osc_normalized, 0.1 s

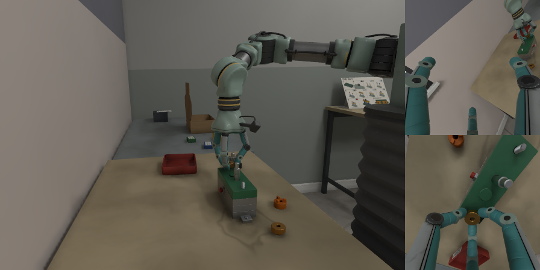R 521 -216 90, 0 0 -100, 100 -1 0, 25, tips 0 -21 147, 18 10 147, -18 10 146. L 417 309 325, 79 -61 -11, -61 -76 -21, 142, tips 0 82 147, 71 -41 147, -71 -41 147. Base. Camera 725 466 337, -18 -96 -23, -98 19 -2

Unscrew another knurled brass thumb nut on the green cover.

[0.000, 0.000, -0.004, 0.000, 0.000, -0.130, 0.60, 0.000, -0.009, 0.001, 0.009, 0.008, 0.003, -0.008, 0.007, 0.002, 0.000, 0.000, 0.000, 0.000, 0.000, 0.000, -1.00, 0.000, 0.000, 0.000, 0.000, 0.000, 0.000, 0.000, 0.000, 0.000, 0.000, 0.000, 0.000]
